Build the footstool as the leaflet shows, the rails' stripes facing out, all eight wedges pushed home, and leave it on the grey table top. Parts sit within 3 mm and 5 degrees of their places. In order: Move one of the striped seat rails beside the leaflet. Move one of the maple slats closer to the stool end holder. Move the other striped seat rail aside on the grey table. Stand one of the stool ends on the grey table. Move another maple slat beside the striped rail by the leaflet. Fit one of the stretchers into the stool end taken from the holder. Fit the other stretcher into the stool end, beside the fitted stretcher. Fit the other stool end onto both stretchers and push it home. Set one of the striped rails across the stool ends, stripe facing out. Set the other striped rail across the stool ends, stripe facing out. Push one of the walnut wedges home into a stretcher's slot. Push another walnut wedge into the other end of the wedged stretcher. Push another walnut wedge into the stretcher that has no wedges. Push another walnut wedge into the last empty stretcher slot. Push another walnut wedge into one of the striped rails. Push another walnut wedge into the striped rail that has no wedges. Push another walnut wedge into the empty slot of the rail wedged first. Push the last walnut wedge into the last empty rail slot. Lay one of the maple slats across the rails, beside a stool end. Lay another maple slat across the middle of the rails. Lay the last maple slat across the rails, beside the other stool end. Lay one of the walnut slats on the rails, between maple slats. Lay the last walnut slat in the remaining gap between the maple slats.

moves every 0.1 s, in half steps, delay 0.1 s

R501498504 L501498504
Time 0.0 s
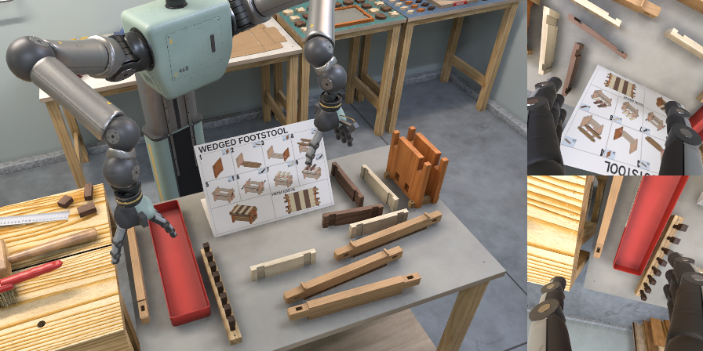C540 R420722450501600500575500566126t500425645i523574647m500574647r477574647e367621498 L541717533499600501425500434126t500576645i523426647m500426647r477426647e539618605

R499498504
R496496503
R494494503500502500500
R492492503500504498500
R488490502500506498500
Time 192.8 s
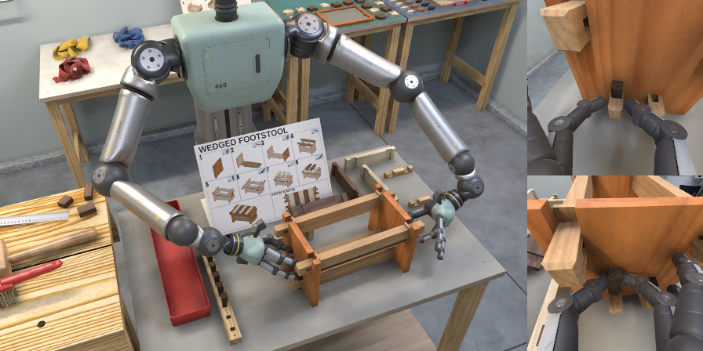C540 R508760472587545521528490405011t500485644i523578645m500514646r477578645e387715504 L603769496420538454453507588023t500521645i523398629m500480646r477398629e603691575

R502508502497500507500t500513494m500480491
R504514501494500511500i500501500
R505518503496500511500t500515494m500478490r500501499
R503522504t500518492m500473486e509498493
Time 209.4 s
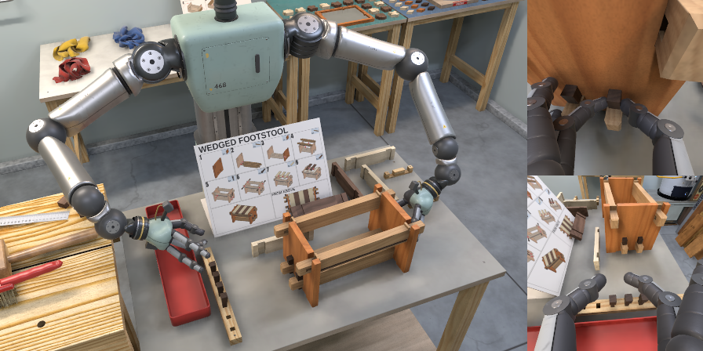C540 R450738468587546520528489405022t500479645i523601631m500519646r477602629e347687517 L591771507425547454452509587014t500515643i523422645m500484647r477421644e610682594

L505498503t500503500m500499499r500501500
L513498506
L524494512
L531490515i500492496m500499500r500492496
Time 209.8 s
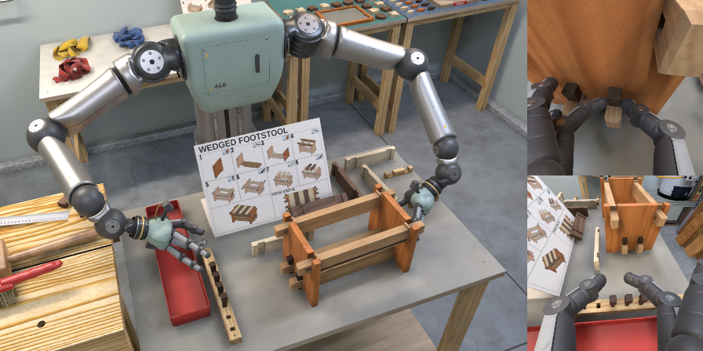C540 R450738468587546520528489405022t500479645i523601631m500519646r477602629e347687517 L592771508425547454452509587017t500517644i523422645m500482646r477421644e610682594

L522492511t500502501i500486492r500488493
Lt500502501i500486492m500499501r500483490
L498498502t500503501i500487491r500485491
Li500490493r500489492
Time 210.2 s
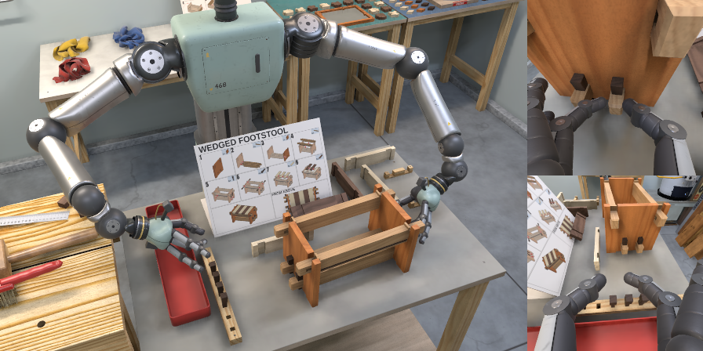C540 R450737468586546520528489405022t500479645i523601631m500519646r477602629e347687517 L597770510425547454452509587020t500519644i523411639m500482646r477410638e610681594

Li500492494r500494495
Li500494496r500496497
L498498500i500496497r500497498
L496498501r500497497
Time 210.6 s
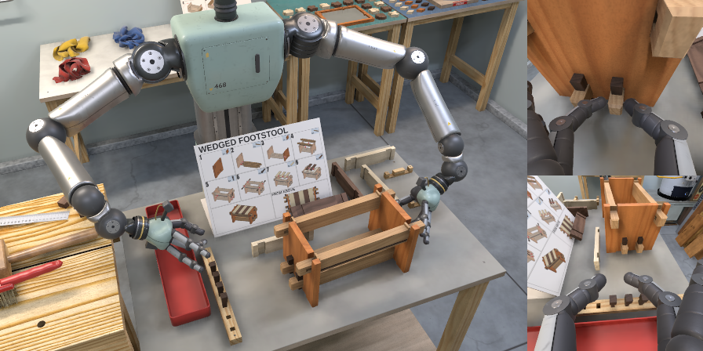C540 R450738468587546520528489405022t500479645i523601631m500519646r477602629e347687517 L597770510425547454452509587022t500521645i523400631m500481647r477400632e610681595

hold
Lr500498498
hold
hold
R506518485t500503500i500502498m500497500
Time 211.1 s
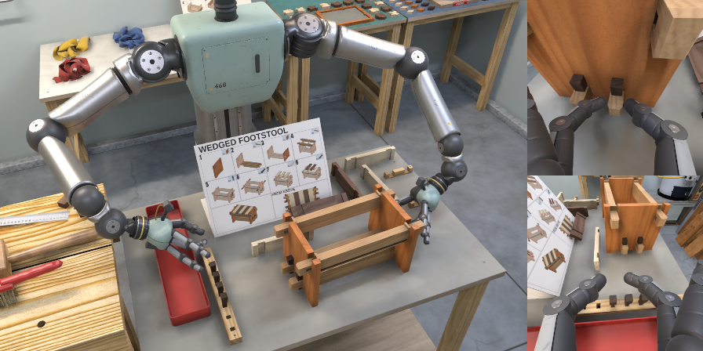C540 R450738468587546520528489405022t500479645i523601631m500519646r477602629e347687517 L596770510425547454452509587022t500521645i523397629m500481647r477399631e610681595

R512538464498502502500t500506498i500501499m500492497r500499501 Lr500497497
R520554446499504506500t500501500i500502498m500499500r500501500
R523564438499504508500t500502500m500498500
R524572433500506510500t500508497i500501499m500488496r500497502
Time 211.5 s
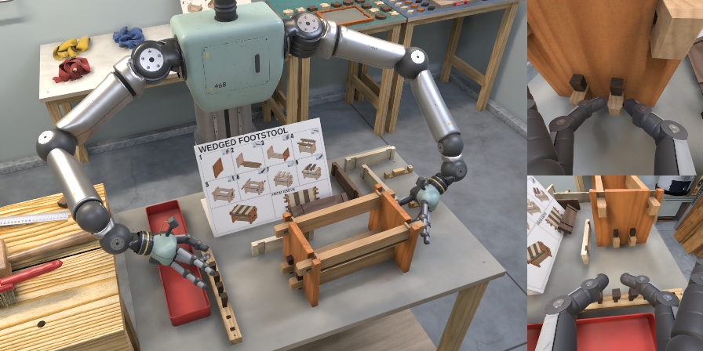C540 R454747459586548518526490404015t500482644i523600632m500515645r477603629e354692512 L596770510425547454452509587022t500521645i523397629m500481647r477399631e610681595

R524574435500508510500t500500501i500503497m500501501r500499500
R522570444499506508500i500504496r500502498
R517568455499506508500i500504496r500504496
R510558472m500503501
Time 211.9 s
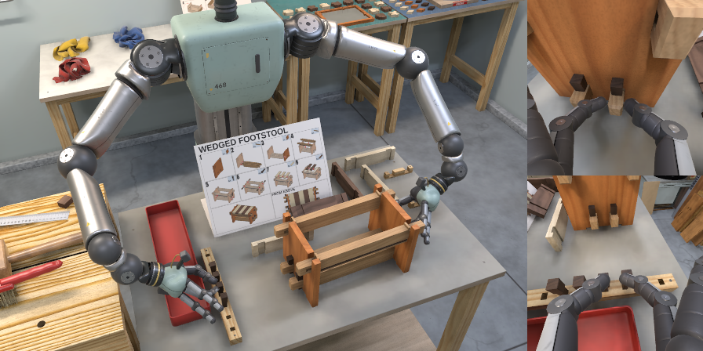C540 R459764443583553515523492403013t500484644i523599632m500515646r477599632e373699500 L597770510425547454452509587022t500521645i523397629m500481647r477399631e611681595

R502556488r500504496
R499528496498502502500t500499500r500504496
R498508500r500504496
hold
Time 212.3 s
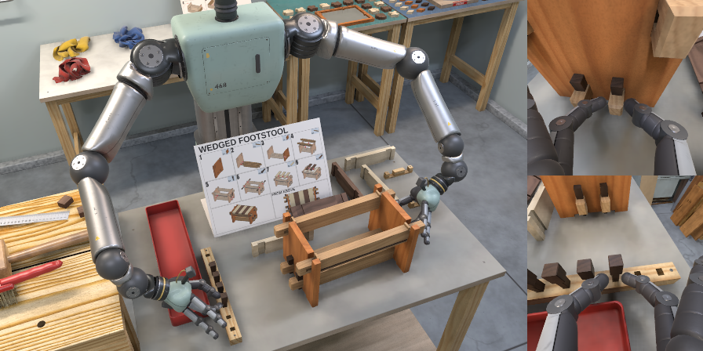C540 R460772441582555514522492403015t500483645i523599632m500516646r477599633e378701498 L597770510425547454452509587022t500521645i523397629m500481647r477399631e611681595

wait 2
Rr500504496
hold
R496498503
hold
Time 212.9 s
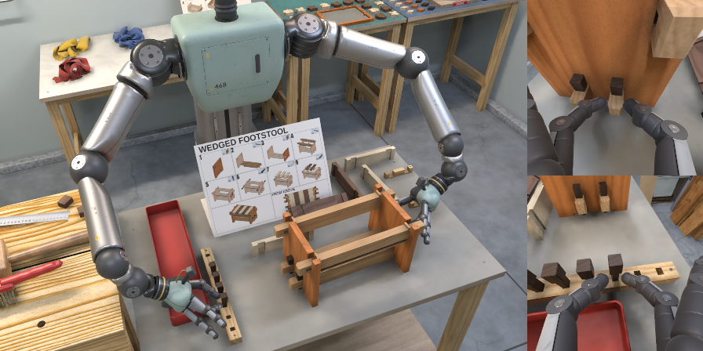C540 R459772441582555513521492403016t500482645i523599632m500516646r477598633e378701498 L597770510425547454452509587022t500521645i523397629m500481647r477399631e610681595

Rr500504496
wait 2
R504504499498500500500
R510508498496502503500r500504496
R514512502
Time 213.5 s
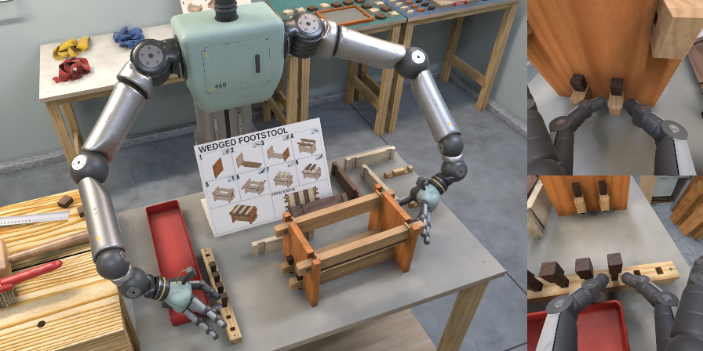C540 R460773441582556513521491403016t500482645i523599632m500516646r477598633e378701498 L597770510425547454452509587022t500521645i523397629m500481647r477399631e611681595

R515514506
R511510506
R505504505t500502500i500504497m500499500r500505496
R503500504t500505500m500495500
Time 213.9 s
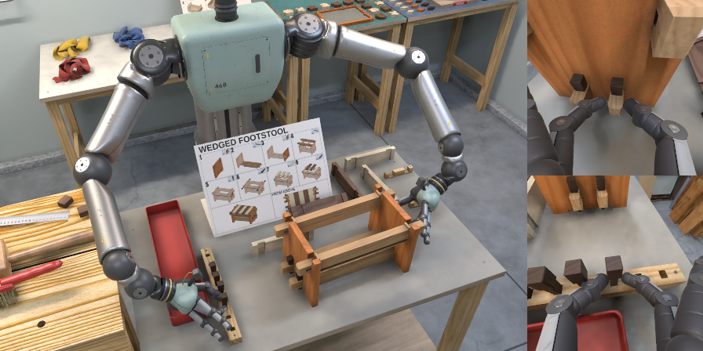C540 R463776442582556512521491403015t500483645i523599632m500516646r477598633e380703498 L597770510425547454452509587022t500521645i523397629m500481647r477399631e610681595

R503500504t500505500
Rt500505500m500495500
Rt500503500m500495500
Rt500501499m500498499
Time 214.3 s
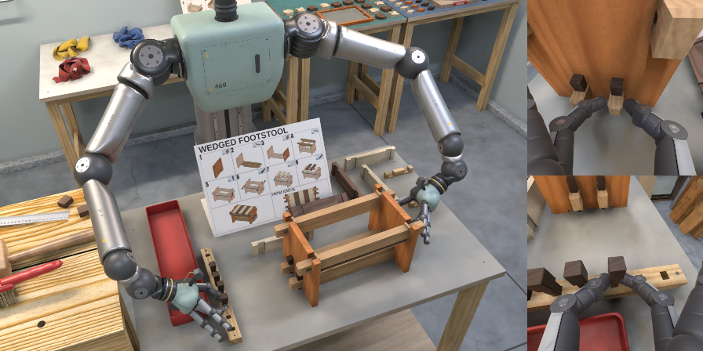C540 R463776442582556512521491403007t500487645i523602629m500512647r477601630e380703498 L596770510425547454452509587022t500521645i523397629m500481647r477399631e610681595

Rt500512494i500498502m500482491r500499500
Rt500523487i500495505m500467478r500496503
Rt500530482i500494505m500459469r500494505
R498498502i500493505m500460470r500494504
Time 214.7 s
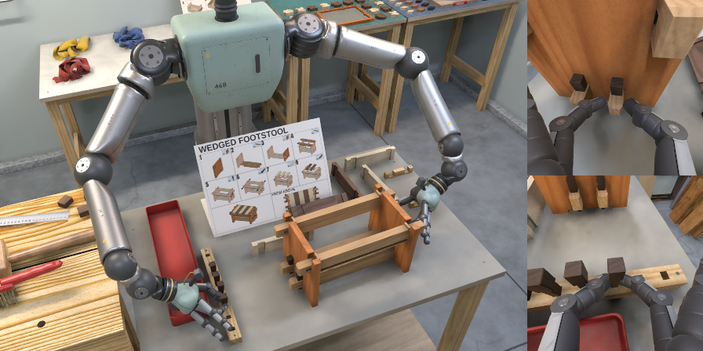C540 R464776442582556512521491403003t500488644i523600632m500509645r477596635e380703498 L597770510425547454452509587022t500521645i523397629m500481647r477399631e610681595

Ri500494505m500460471r500496503
Rt500528483i500493505r500497502
Ri500493504
Ri500494504
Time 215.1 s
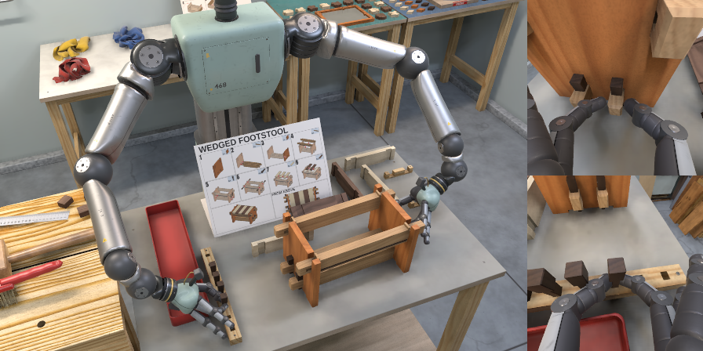C540 R464776442582556512521491403002t500489644i523590639m500509645r477588641e380703498 L597770510425547454452509587022t500521645i523397629m500481647r477399631e610681595

Ri500494504r500501499
R498494502i500493504 L497496505
R498472502i500496502 L490488524e507482517
R498448502 L481480548
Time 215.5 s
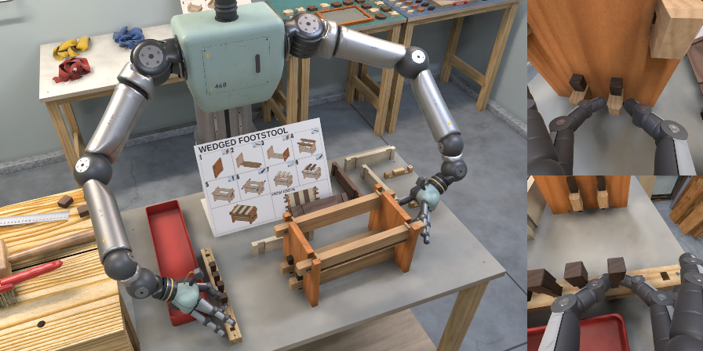C540 R464774442582557512521491403002t500489644i523583643m500509645r477585643e379703499 L596770512425547454452509587022t500521645i523397629m500481647r477399631e611679597

R498426502i500498501 L478472566
R498414502 L475470573
R498414502e475468496 L477474562
R498422500 L481480548500502500500
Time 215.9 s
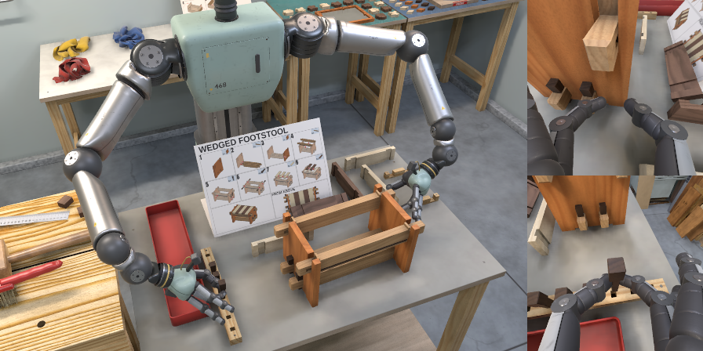C540 R463757442582557512520490403002t500489644i523581644m500509645r477584643e372697499 L591764526425547453452510587022t500521645i523397629m500481647r477399631e612672611

R498436500 L490488526
R500450500
R498472500
R498490502
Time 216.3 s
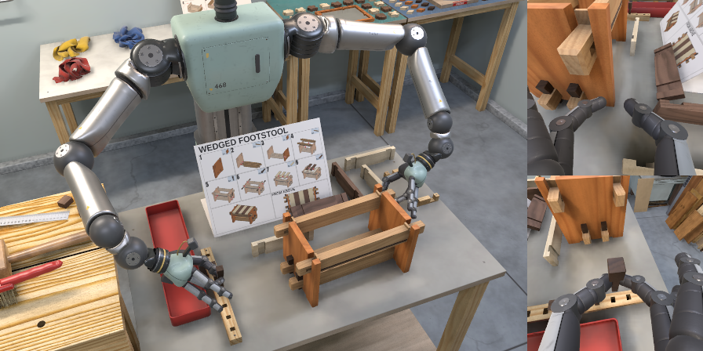C540 R463746442582557512520491403002t500489644i523581644m500509645r477584643e369694499 L590763529425547454452510587022t500521645i523397629m500481647r477399631e612671614

hold
L496498503
hold
B504507500
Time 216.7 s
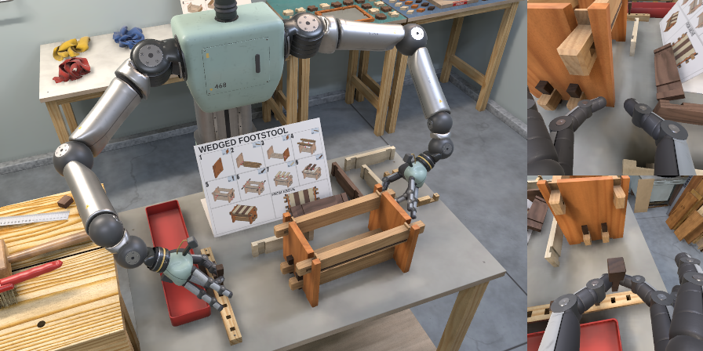C540 R463746442582556512521491403002t500489644i523581644m500509645r477584643e369694499 L590763529425547454452510587022t500521645i523397629m500481647r477399631e612671614

B510520500
B517534501
B522545502
B525551502
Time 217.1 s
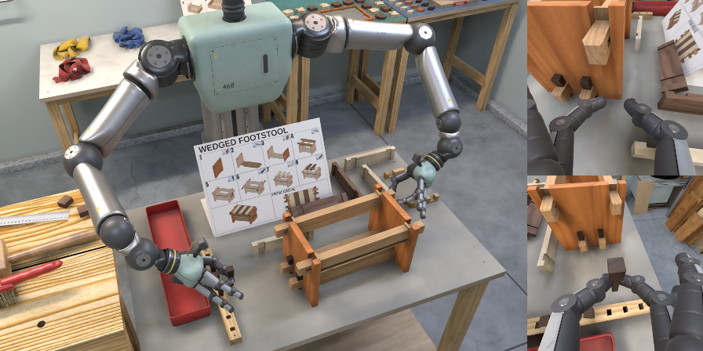C540 R474746440582556512521491403002t500489644i523581644m500509645r477584643e378694498 L600762527425548454452510587022t500521645i523397629m500481647r477399631e621671613

B524551501
B522546501
B518537501
B513525501
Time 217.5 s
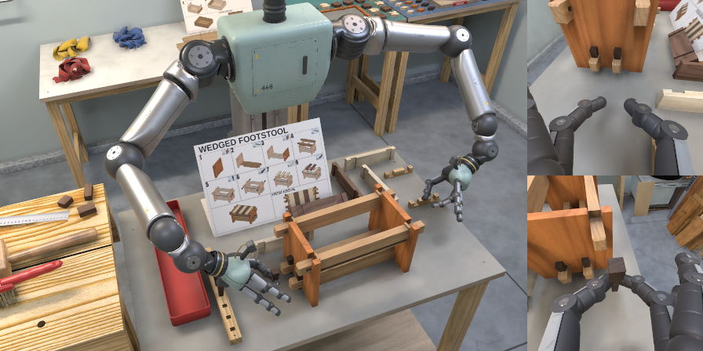C540 R500746438581557513521491403002t500489644i523581644m500509645r477584643e402694495 L626763525425547453452509587022t500521645i523397629m500481647r477399631e644671611

B505510501
hold
hold
hold
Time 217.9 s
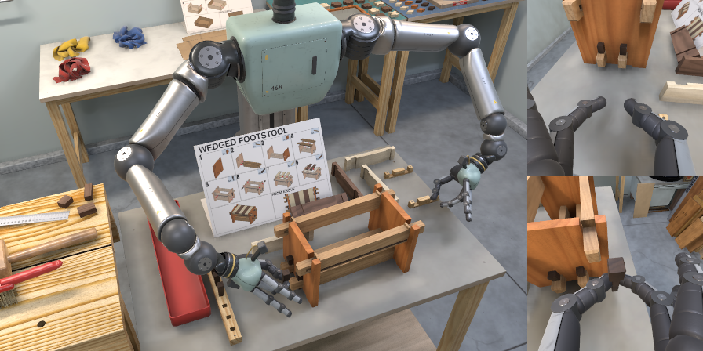C540 R503746437582556513521491403002t500489644i523581644m500509645r477584643e409694494 L629762525425547453452510587022t500521645i523397629m500481647r477399631e652670611

hold
hold
hold
hold
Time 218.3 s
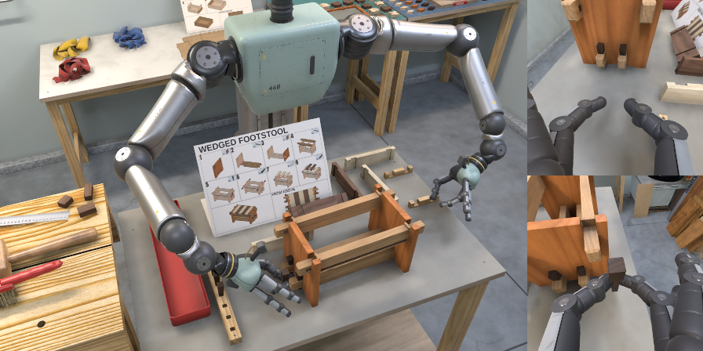C540 R505746437582557513521491403002t500489644i523581644m500509645r477584643e410694493 L630763525425547453452509587022t500521645i523397629m500481647r477399631e651671611

L496496503
hold
R500496502 L498496498t500501501m500499500
R521484503500502500500 L495480483498502502500
